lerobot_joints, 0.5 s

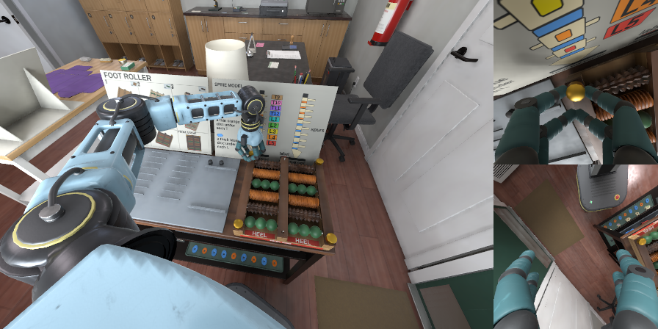R joints 122 84 -91 131 114 -110 -29, 317 -300 263, 0 0 -100, 16 99 0, 112, tips 19 -66 131, 19 66 131, -19 66 131, -19 -66 131. L joints 82 55 -87 92 -94 86 -51, 510 285 71, -1 -1 -100, 5 -100 1, 19, tips 18 17 130, 19 -18 130, -19 -5 126, -19 5 126. Torso joints 610. Base. Head 33 49. Camera 120 44 547, 55 36 -75, 55 -84 0
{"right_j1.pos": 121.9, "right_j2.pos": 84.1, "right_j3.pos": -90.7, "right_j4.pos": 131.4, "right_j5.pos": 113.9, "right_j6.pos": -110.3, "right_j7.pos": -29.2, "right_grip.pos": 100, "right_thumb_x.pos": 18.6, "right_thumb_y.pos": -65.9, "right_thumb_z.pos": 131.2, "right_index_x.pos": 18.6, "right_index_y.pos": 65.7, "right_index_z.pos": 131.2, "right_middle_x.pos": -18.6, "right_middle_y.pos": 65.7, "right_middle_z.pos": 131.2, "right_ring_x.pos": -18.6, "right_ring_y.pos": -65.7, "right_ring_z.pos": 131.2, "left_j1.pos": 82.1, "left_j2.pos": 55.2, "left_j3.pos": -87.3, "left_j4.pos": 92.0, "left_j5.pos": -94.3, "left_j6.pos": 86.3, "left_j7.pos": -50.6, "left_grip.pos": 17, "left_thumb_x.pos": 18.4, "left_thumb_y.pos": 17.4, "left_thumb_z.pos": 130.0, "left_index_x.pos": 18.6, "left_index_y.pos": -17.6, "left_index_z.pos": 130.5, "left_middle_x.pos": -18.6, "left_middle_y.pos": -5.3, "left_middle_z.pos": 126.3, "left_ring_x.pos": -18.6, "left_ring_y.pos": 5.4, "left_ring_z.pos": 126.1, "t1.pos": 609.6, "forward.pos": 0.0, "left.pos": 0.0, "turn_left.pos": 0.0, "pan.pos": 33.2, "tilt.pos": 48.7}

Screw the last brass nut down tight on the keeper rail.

{"right_j1.pos": 121.9, "right_j2.pos": 84.3, "right_j3.pos": -90.6, "right_j4.pos": 131.6, "right_j5.pos": 114.0, "right_j6.pos": -110.3, "right_j7.pos": -29.2, "right_grip.pos": 100, "right_thumb_x.pos": 18.6, "right_thumb_y.pos": -65.8, "right_thumb_z.pos": 131.2, "right_index_x.pos": 18.6, "right_index_y.pos": 65.7, "right_index_z.pos": 131.2, "right_middle_x.pos": -18.6, "right_middle_y.pos": 65.7, "right_middle_z.pos": 131.2, "right_ring_x.pos": -18.6, "right_ring_y.pos": -65.7, "right_ring_z.pos": 131.2, "left_j1.pos": 82.1, "left_j2.pos": 56.0, "left_j3.pos": -87.2, "left_j4.pos": 92.7, "left_j5.pos": -94.6, "left_j6.pos": 86.4, "left_j7.pos": -64.0, "left_grip.pos": 3, "left_thumb_x.pos": 18.5, "left_thumb_y.pos": -1.0, "left_thumb_z.pos": 122.1, "left_index_x.pos": 18.6, "left_index_y.pos": 10.6, "left_index_z.pos": 116.3, "left_middle_x.pos": -18.6, "left_middle_y.pos": 9.6, "left_middle_z.pos": 118.1, "left_ring_x.pos": -18.6, "left_ring_y.pos": -9.3, "left_ring_z.pos": 118.0, "t1.pos": 609.8, "forward.pos": 0.0, "left.pos": -0.1, "turn_left.pos": 0.0, "pan.pos": 33.2, "tilt.pos": 48.7}
